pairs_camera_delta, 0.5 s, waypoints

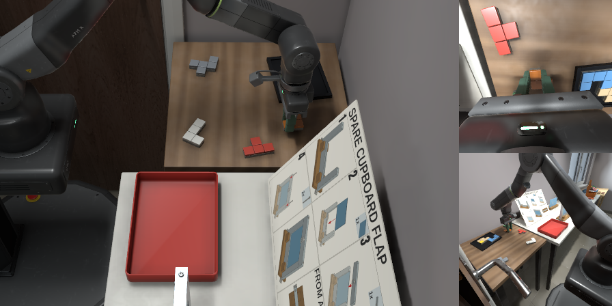R 141 -74 1347, -2 63 78, -13 -77 62, 22. Base. Camera 1033, 2 -63 -78

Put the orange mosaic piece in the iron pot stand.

position x=-4 y=-83 z=+26 rotation rx=-0.8 ry=+21.1 rz=+26.2 grip=-22 | base forward=+0 left=+0 turn_left=+0.0
